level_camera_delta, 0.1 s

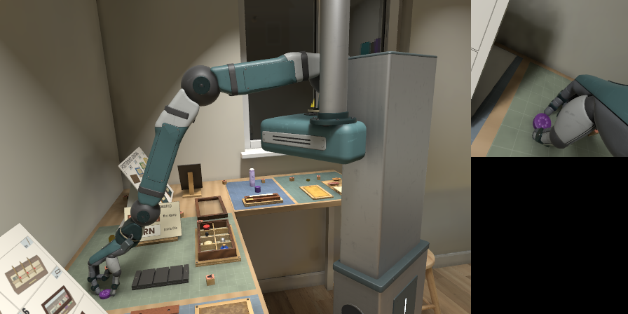R -374 488 664, -3 98 -21, -99 0 13, 16, tips 15 24 125, 15 66 126, 7 43 74. Base. Camera 503, -1 21 98, 100 5 0

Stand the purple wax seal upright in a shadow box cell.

R499501501500500500485t500503499i500498499m500500498
